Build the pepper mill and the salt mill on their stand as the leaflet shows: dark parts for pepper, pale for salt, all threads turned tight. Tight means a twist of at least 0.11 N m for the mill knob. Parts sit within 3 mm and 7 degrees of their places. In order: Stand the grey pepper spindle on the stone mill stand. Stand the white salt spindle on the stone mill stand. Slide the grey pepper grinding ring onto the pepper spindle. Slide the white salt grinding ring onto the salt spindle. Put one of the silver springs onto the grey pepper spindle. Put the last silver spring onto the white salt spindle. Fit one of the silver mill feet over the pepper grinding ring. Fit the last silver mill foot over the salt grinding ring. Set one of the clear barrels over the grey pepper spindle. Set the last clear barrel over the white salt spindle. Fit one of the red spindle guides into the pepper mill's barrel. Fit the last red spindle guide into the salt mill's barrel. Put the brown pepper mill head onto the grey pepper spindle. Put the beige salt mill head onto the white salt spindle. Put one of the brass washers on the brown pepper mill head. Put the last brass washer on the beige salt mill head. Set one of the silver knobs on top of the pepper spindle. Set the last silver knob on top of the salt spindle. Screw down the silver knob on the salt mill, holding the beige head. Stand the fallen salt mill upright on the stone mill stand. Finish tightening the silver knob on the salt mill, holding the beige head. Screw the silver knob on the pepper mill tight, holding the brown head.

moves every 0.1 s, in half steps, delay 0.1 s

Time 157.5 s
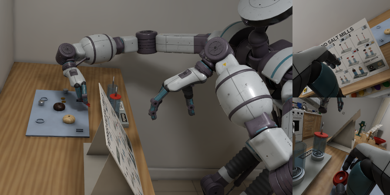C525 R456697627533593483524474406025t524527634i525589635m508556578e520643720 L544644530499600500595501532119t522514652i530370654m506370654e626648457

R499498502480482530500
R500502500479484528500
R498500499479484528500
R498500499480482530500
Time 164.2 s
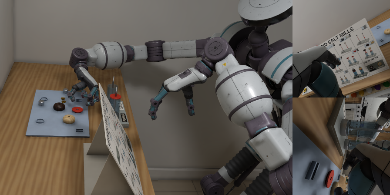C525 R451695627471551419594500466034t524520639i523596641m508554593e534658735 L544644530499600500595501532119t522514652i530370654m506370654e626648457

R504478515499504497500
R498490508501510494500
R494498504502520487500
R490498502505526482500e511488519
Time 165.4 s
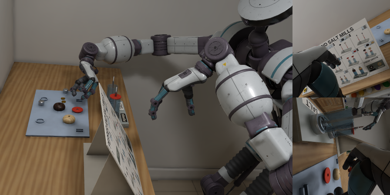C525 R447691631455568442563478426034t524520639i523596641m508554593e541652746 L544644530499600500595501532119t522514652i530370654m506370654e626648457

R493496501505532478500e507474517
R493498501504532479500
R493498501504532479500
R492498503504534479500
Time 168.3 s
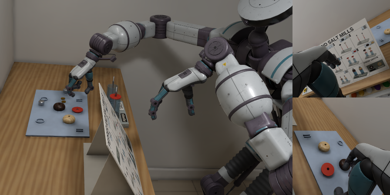C525 R448691638500600500427500432034t524520639i523596641m508554593e536627747 L544644530499600500595501532119t522514652i530370654m506370654e626648457

R501530458
R498544445500498500500
R498548445
R498550459
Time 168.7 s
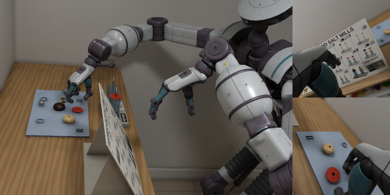C525 R448698629500600500428500431034t524520639i523596640m508554593e532630743 L544644530499600500595501532119t522514652i530370654m506370654e626648457

R501544476
R500526491
hold
hold
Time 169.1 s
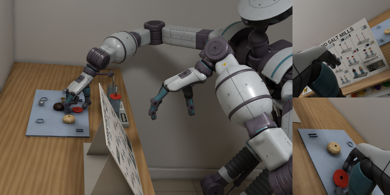C525 R448705625500600500428500431034t524520639i523596640m508554593e529634738 L543644530499600500595501532119t522514652i530370654m506370654e626648457

hold
Rt500501499i500499499
Rt500504494i501496495
Rt501507495i502493496
Rt501509496i502491497
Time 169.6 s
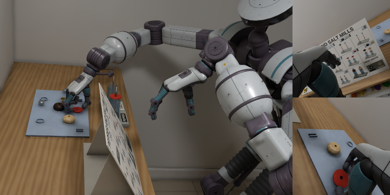C525 R448705625500600500428500431030t524523635i524593636m508554593e529634739 L544644530499600500595501532119t522514652i530370654m506370654e626648457

Rt500500502i500501500
Rt500501499i500499499m500500498
Rt500503498i500497498m500499496
Ri500495498
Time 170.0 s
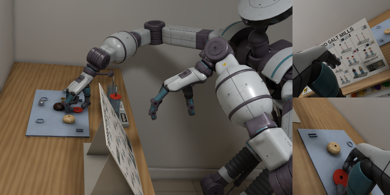C525 R448705625500600500428500431025t524527634i525590635m508554592e529634739 L544644530499600500595501532119t522514652i530370654m506370654e626648457

Rt500505498i500494499m500500496
Ri501494499m500500496
Rm500500496
Rm500500496
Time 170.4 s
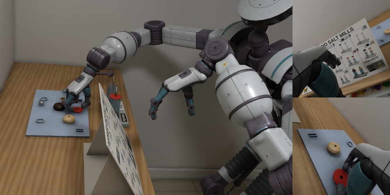C525 R448705625500600500428500431025t524527633i525589635m508554586e529634739 L544644530499600500595501532119t522514652i530370654m506370654e626648457

Rm500500496
hold
R500498500t500505499m500500496
R500488500e498488499
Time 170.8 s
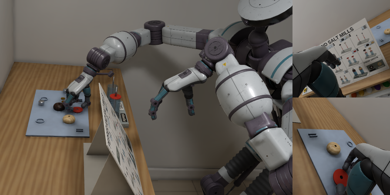C525 R448705625500600500428500431025t524527633i525589635m508554582e529634739 L544644530499600500595501532119t522514652i530370654m506370654e626648457

R502470501
R504444502m500502499
R509424504
R516406513
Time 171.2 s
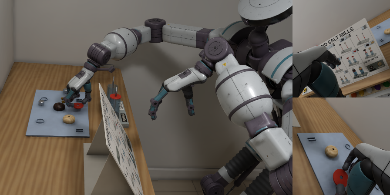C525 R449697625500600500428500431025t524526634i525589635m508555579e529631739 L543644530499600500595501532119t522514652i530370654m506370654e626648457

R528404521e519460530
R541406530501504498500e528458541
R550414539501510498500
R560424546501516498500
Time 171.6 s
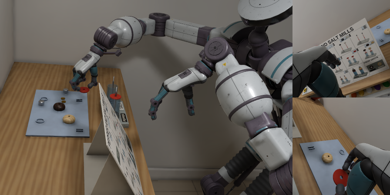C525 R453681629500600500427500431026t524526634i525589635m508556579e533624745 L543644530499600500595501532119t522514652i530370654m506370654e626648457

R566432551500518500500
R573442555500518500500
R574450557501518498500
R571462554501516498500e559482552
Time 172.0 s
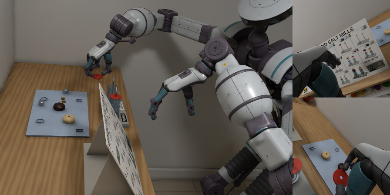C525 R466666639499600500420499440026t524526634i525589635m508556579e543619756 L543644530499600500595501532119t522514652i530370654m506370654e626648457

R562474547501514498500e554486545
R547496535501510498500e542492532
R529510523
R512512511501502498500
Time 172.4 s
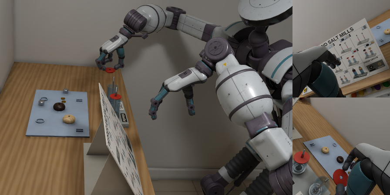C525 R480661649499600500414499449026t524526634i525589635m508556579e554617765 L544644530499600500595501532119t522514652i530370654m506370654e626648457

hold
hold
R500500500
hold
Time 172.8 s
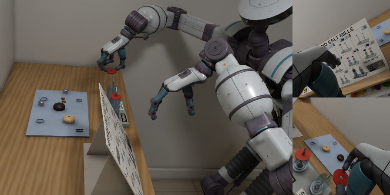C525 R480662650500600500414500449026t524526634i525589635m508556579e556617766 L543644530499600500595501532119t522514652i530370654m506370654e626648457

R504500497
R505502489
R510502480
R515502474
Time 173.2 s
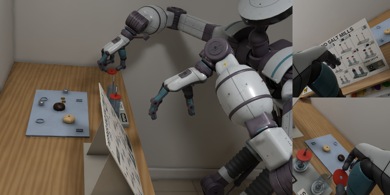C525 R481662648500600500414500449026t524526634i525589635m508556579e555617766 L544644530499600500595501532119t522514652i530370654m506370654e626648457

R514500476
R513500479
R508502488
R504508496
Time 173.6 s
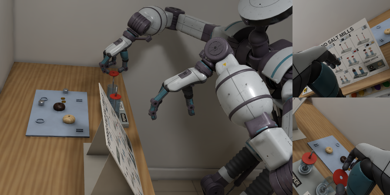C525 R484663644500600500414500449026t524526634i525589635m508556579e553617764 L544644530499600500595501532119t522514652i530370654m506370654e626648457

R500512500
R500514500
R500516500
R500520500
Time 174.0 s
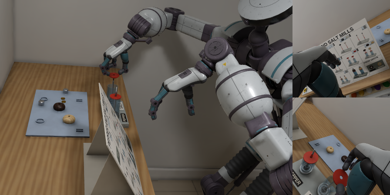C525 R484665644500600500414500449026t524526634i525589635m508556579e552618764 L544644530499600500595501532119t522514652i530370654m506370654e626648457

R500528500
R500536500
R500538500
R501536498
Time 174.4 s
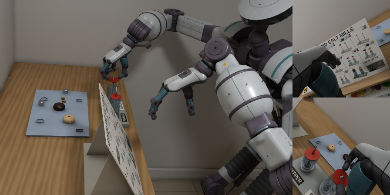C525 R484671644500600501414500449026t524526634i525589635m508556579e553619764 L544644530499600500595501532119t522514652i530370654m506370654e626648457

R501530498
R500522500
R500514500
R500512500
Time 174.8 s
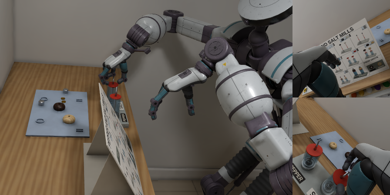C525 R484676643500600500414500449026t524526634i525589635m508556579e553621764 L544644530499600500595501532119t522514652i530370654m506370654e626648457

R500508500
R500504500
R500502500
hold
hold
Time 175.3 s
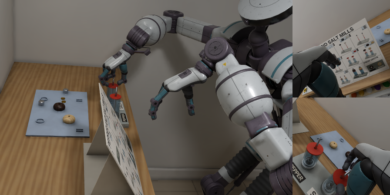C525 R484678643500600500414500449026t524526634i525589635m508556579e553622764 L544644530499600500595501532119t522514652i530370654m506370654e626648457

R500502500t500503499i501496498
Rt500501500i500499500
Rt500499500i500501500
hold
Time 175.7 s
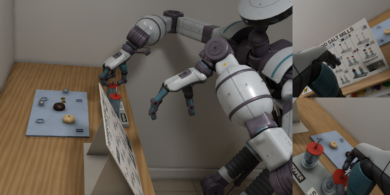C525 R484678643500600500414500449026t524526634i525589635m508556579e553622764 L544644530499600500595501532119t522514652i530370654m506370654e626648457

Rt500498500i500502500
hold
Rt500496502i499504502m500499503
Rt500497503i499504503m500498508
Rm500498509
Rm500499509
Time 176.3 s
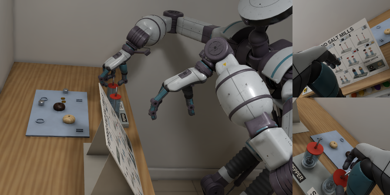C525 R484678643500600500414500449032t524522635i524594637m508555582e553622764 L544644530499600500595501532119t522514652i530370654m506370654e626648457

R500494500m500500506
R498474499m500501504
R495450497e497482501
R486424493e487474491
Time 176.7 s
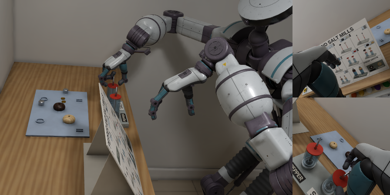C525 R484676643500600500414500449032t524522637i524595638m508554592e553621764 L543644530499600500595501532119t522514652i530370654m506370654e626648457

R474412489
R467424486
R469448486
R481478493
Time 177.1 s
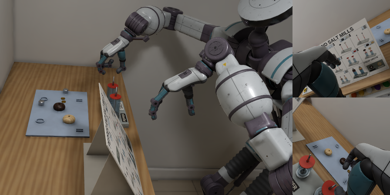C525 R480660642500600500414500449033t524522637i524595638m508555592e549617761 L544644530499600500595501532119t522514652i530370654m506370654e626648457

R492490498
hold
hold
hold
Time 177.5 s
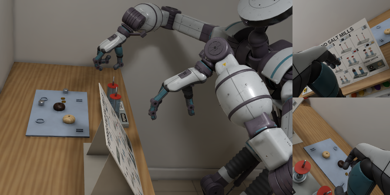C525 R477657641500600500414500449033t524522637i524595638m508555592e547616759 L544644530499600500595501532119t522514652i530370654m506370654e626648457

Rt500499501i499501502
Rt500493509i498510511
Rt500480515i498522515
Rt500471514i499529511
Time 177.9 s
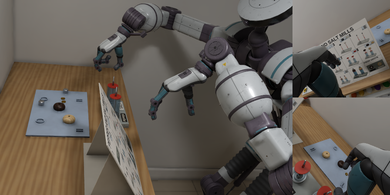C525 R477657641500600500414500449041t524517642i522602646m508555592e547616759 L543644530499600500595501532119t522514652i530370654m506370654e626648457

Rt498473506i500518504
Rt499485500i500508500
Rt498494498i500504499
Ri500504499
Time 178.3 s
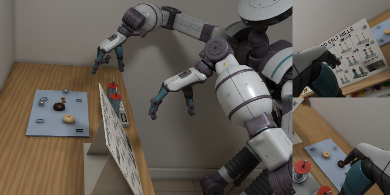C525 R477657641500600500414500449082t523488652i522626653m508555592e547616759 L544644530499600500595501532119t522514652i530370654m506370654e626648457

hold
R494494499t499508502i500491502
R479482498498496499500t499512502i500487502
R455484495497492496500t500514501i500485501
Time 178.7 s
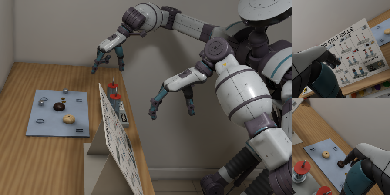C525 R477657640500600500414500449078t522491653i522624654m508555592e547616759 L544644530499600500595501532119t522514652i530370654m506370654e626648457

R428508493496488496500t500512500i500488500
R409538490496484496500t500510500i500489500e468512470
R403556489496480496500t500506500i500495500e465514467
R404562490493480496500t500506500i500495500
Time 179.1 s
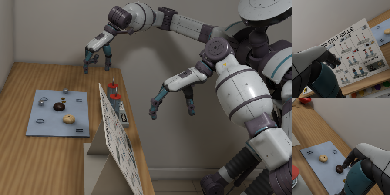C525 R462659639503600498419501441055t522506653i522607655m508555592e542617755 L544644530499600500595501532119t522514652i530370654m506370654e626648457

R407566489493480496500i500498500
R409566490493478496500t500499500i500499500
R409568490493478496500t500503500i500495500m500500499
R409568490495480497500t500501500i500499500m500500501e455530439
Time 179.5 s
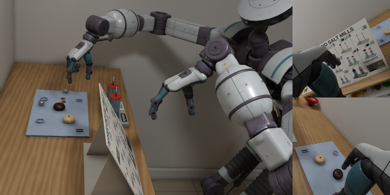C525 R444672636508600494429501429050t522509653i522605655m508555592e534622746 L544644530499600500595501532119t522514652i530370654m506370654e626648457

R411568491495482497500i500499500e456530435
R421558492496486498500t500501500i500502500m500500501
R440548494496490498500
R461530494
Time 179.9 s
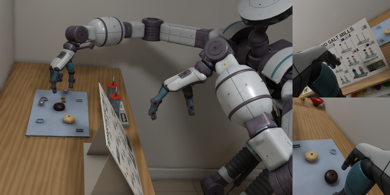C525 R429684635511599492437501422048t522511653i522603655m508555593e525628733 L543644530499600500595501532119t522514652i530370654m506370654e626648457

R481514497
R496504500501500503500
hold
hold
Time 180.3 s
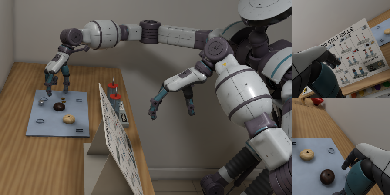C525 R424688634511599492439500420048t522511653i522604655m508555593e522631728 L544644530499600500595501532119t522514652i530370654m506370654e626648457

R508508479t500501500i500499500
R515518461
R518534451t500504500i500496500m500500498
R514542458t500501500i500499500m500500499
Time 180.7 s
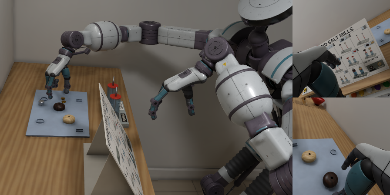C525 R426690629511599492439500420047t522512653i522603655m508555593e522632727 L544644530499600500595501532119t522514652i530370654m506370654e626648457

R508542475i500499500e496512489
R505538491t500504500i500496500e498508495
R500534500t500501500i500499500m500500501
R502532501t500502500i500498500
